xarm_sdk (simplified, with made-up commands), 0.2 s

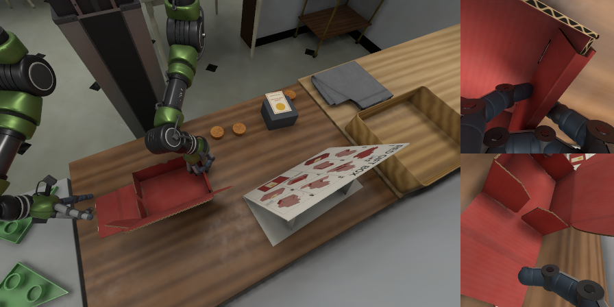R 402 -227 104, 27 79 -55, 68 24 69, 126, tips 0 -104 126, 12 104 128, -12 -11 130. L 409 119 51, 25 6 -97, -29 96 -1, 0, tips 0 8 144, 12 -12 146, -12 23 95. Base. Camera 700 57 736, -41 23 -88, 43 90 3
right.set_servo_cartesian([402.5, -227.0, 104.2, 128.3, -28.2, 140.7])
right.set_gripper_position(850)
right.move_thumb(0.0, -104.2, 126.1)
right.move_index(11.5, 103.7, 127.8)
right.move_middle(-11.5, -10.8, 129.9)
left.set_servo_cartesian([408.9, 119.2, 50.8, -179.3, 15.1, -163.2])
left.set_gripper_position(0)
left.move_thumb(0.0, 7.5, 144.1)
left.move_index(11.5, -11.6, 145.5)
left.move_middle(-11.5, 23.5, 95.2)
base.move(0.0, 0.0, 0.0)

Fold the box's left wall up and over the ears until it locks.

right.set_servo_cartesian([402.5, -232.5, 117.3, 126.9, -21.0, 151.0])
right.move_thumb(0.0, -104.2, 126.0)
right.move_index(11.5, 103.5, 128.0)
right.move_middle(-11.5, -10.5, 129.8)
left.set_servo_cartesian([407.1, 121.3, 51.7, -180.2, 14.9, -163.8])
left.move_thumb(0.0, -4.0, 138.4)
left.move_index(11.5, 3.2, 140.2)
left.move_middle(-11.5, 16.8, 107.7)
base.move(0.0, -0.1, 0.0)
